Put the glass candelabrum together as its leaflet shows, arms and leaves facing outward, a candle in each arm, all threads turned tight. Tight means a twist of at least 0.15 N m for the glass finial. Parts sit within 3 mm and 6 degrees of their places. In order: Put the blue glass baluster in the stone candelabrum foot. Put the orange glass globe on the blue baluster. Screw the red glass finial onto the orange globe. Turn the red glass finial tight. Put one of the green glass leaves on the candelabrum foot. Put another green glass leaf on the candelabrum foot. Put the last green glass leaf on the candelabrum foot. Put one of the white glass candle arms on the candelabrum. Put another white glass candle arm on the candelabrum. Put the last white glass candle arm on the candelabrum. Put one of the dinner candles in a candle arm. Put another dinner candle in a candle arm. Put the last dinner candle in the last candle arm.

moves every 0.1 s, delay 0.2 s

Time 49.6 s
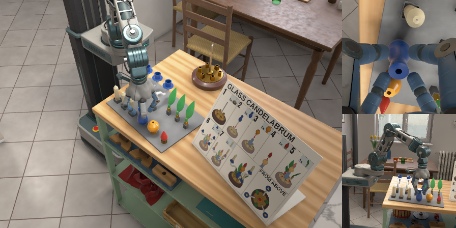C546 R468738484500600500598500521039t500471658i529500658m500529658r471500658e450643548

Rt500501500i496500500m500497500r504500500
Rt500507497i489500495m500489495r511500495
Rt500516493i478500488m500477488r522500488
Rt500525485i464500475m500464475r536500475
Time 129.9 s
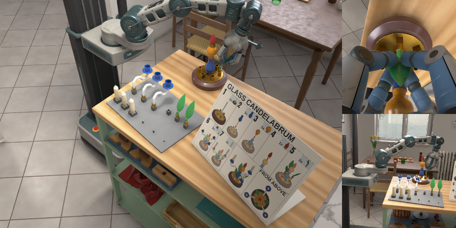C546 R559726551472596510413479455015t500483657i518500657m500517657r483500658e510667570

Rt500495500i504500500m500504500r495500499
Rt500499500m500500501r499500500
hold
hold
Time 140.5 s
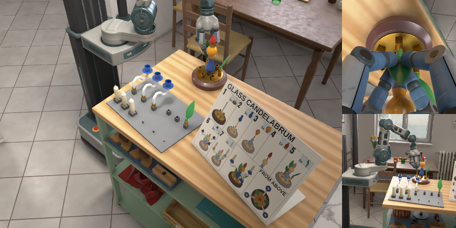C546 R541726572505596471581479446011t500485657i517500657m500515657r486500658e474634607

Rm498491496
Rt500503498i496500498m499495498r505500497
Rt500499500i501500500m500500501r499500500
Rt500498500i502500500m500502500r498500500
Rt500496500i504500500m500504500r496500500
Rt500491500i509500500m500510499r490500500
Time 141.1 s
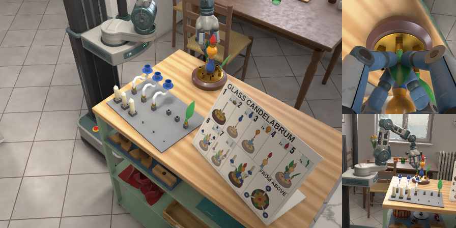C546 R540726572506596471581479446013t500484658i517500657m500515658r485500657e474634607

Rt500491500i509500500m500510500r489500500
Rt500495500i505500500m500507500r493500500
Ri501500500m500502500r498500500
Ri498500500
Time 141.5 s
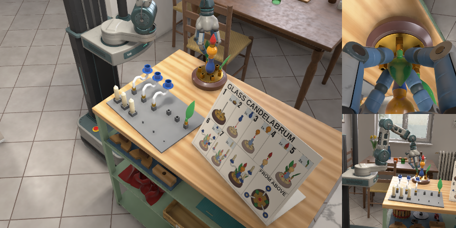C546 R540726572505596471581479446031t500474658i526500657m500525657r475500657e474634607

hold
Ri499500500
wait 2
R500492503
R499482507
R497469512
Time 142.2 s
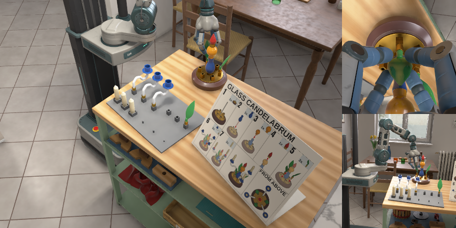C546 R540726572505596471581479446031t500475657i525500657m500525657r475500657e474634607

R493458514500501498500
R486452507502501492500
R478452494504502486500
R474461474507506483500
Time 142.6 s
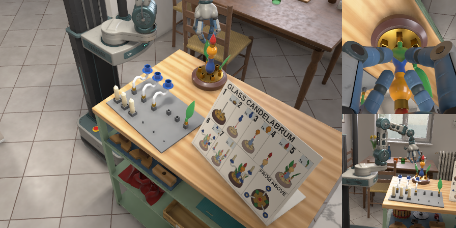C546 R538712577508596472580477445031t500475657i525500657m500525657r475500657e468634610

R476473458509511483500
R482485447511515486500
R486493443513517489500
R489499441514517493500
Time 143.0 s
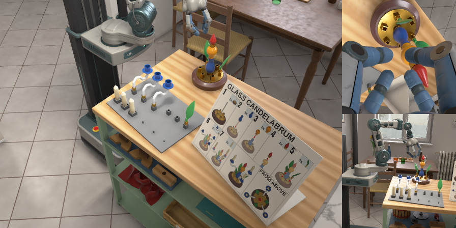C546 R529696562529593480564465431031t500475657i525500657m500525657r475500657e444637606

R491501440514516496500
R493503440514514500500
R495505440514513503500
R497508440513513506500
